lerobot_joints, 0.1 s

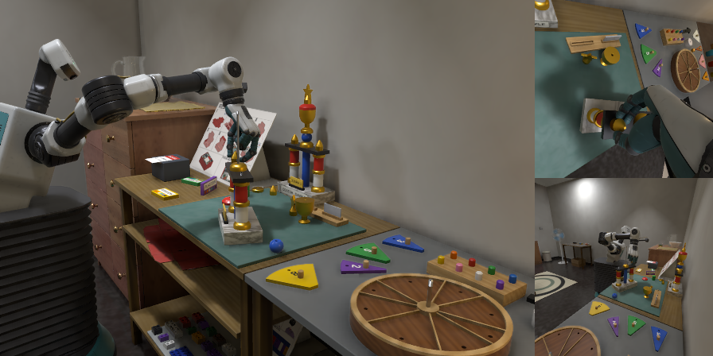R joints 27 118 92 99 -94 62, 428 -591 924, -27 25 -93, 38 -86 -34, 18, tips 14 30 124, 24 63 125, 7 62 124, -10 43 56, -22 41 51. Torso joints 77. Base. Camera -404 -1550 1210, 68 69 -27, 71 -70 0
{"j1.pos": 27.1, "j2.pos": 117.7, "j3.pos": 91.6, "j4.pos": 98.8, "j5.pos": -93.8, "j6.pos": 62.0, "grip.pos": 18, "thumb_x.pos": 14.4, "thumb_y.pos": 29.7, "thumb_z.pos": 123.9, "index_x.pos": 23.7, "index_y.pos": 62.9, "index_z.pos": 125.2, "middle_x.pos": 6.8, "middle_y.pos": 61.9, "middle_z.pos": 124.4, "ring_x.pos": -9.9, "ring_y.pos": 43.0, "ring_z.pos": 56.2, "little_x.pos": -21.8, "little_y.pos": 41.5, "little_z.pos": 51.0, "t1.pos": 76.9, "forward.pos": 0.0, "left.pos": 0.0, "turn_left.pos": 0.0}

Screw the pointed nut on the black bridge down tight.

{"j1.pos": 27.0, "j2.pos": 117.6, "j3.pos": 91.4, "j4.pos": 98.8, "j5.pos": -94.1, "j6.pos": 61.5, "grip.pos": 21, "thumb_x.pos": 14.4, "thumb_y.pos": 27.7, "thumb_z.pos": 123.9, "index_x.pos": 23.7, "index_y.pos": 64.9, "index_z.pos": 125.2, "middle_x.pos": 6.8, "middle_y.pos": 63.9, "middle_z.pos": 124.4, "ring_x.pos": -10.0, "ring_y.pos": 43.2, "ring_z.pos": 56.1, "little_x.pos": -21.4, "little_y.pos": 41.3, "little_z.pos": 51.5, "t1.pos": 76.9, "forward.pos": 0.0, "left.pos": 0.0, "turn_left.pos": 0.0}
